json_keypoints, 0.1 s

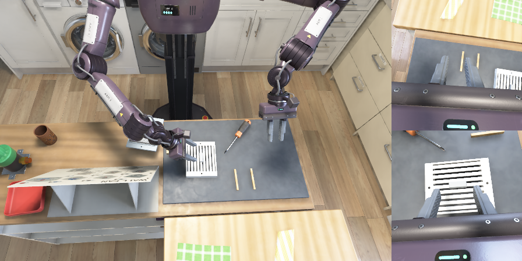R 512 41 95, 2 64 -76, 100 -4 0, 56. L 546 315 268, 64 4 -76, 5 -100 -1, 28. Base. Camera 916 -11 1000, -48 6 -87, 6 100 4
{"right": {"points": [509.4, -36.3, 186.8, 474.2, 42.4, 95.2, 549.9, 39.7, 95.1]}, "left": {"points": [469.1, 310.3, 360.1, 547.7, 291.5, 268.2, 545.2, 339.2, 268.8]}, "base": [0.0, 0.0, 0.000]}

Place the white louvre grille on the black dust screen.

{"right": {"points": [510.3, -30.3, 179.0, 475.2, 48.4, 87.3, 550.9, 45.6, 87.2]}, "left": {"points": [469.3, 310.5, 359.9, 547.8, 291.8, 267.9, 545.3, 339.5, 268.5]}, "base": [-0.1, 0.0, 0.000]}
